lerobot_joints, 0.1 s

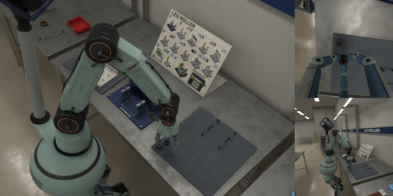R joints 44 13 126 10 35 -33, 257 -263 929, 1 -1 -100, 94 -33 1, 20, tips 0 -18 146, 15 9 146, -16 9 146. Torso joints 257. Base. Camera -294 -781 2076, 43 50 -75, 76 -65 0
{"j1.pos": 43.9, "j2.pos": 12.5, "j3.pos": 126.2, "j4.pos": 10.3, "j5.pos": 34.6, "j6.pos": -32.9, "grip.pos": 14, "thumb_x.pos": 0.0, "thumb_y.pos": -18.4, "thumb_z.pos": 146.4, "index_x.pos": 15.3, "index_y.pos": 8.9, "index_z.pos": 146.4, "middle_x.pos": -15.8, "middle_y.pos": 9.4, "middle_z.pos": 145.8, "t1.pos": 257.0, "forward.pos": 0.0, "left.pos": 0.0, "turn_left.pos": 0.0}

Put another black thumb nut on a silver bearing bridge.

{"j1.pos": 41.1, "j2.pos": 8.3, "j3.pos": 125.9, "j4.pos": 9.0, "j5.pos": 38.9, "j6.pos": -46.2, "grip.pos": 4, "thumb_x.pos": 0.0, "thumb_y.pos": -11.9, "thumb_z.pos": 143.8, "index_x.pos": 7.7, "index_y.pos": 3.8, "index_z.pos": 142.9, "middle_x.pos": -9.8, "middle_y.pos": 5.8, "middle_z.pos": 142.8, "t1.pos": 257.0, "forward.pos": 0.0, "left.pos": 0.0, "turn_left.pos": 0.0}
